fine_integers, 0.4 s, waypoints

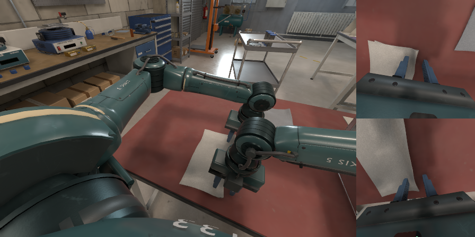R 315 91 14, -1 7 -100, 32 -95 -7, 36. L 493 145 15, 10 11 -99, 31 -95 -7, 36. Base. Head 43 40. Camera 90 58 419, 56 52 -64, 68 -73 0
31509,9129,1386,-30353,-4915,20,3616,49311,14538,1501,-30078,-4730,-1695,3596,0,0,0,7515,6988

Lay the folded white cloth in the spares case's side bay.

31409,9477,959,-30353,-4915,20,3016,49136,14959,1076,-30078,-4730,-1695,2655,11,-18,-2,7504,6989
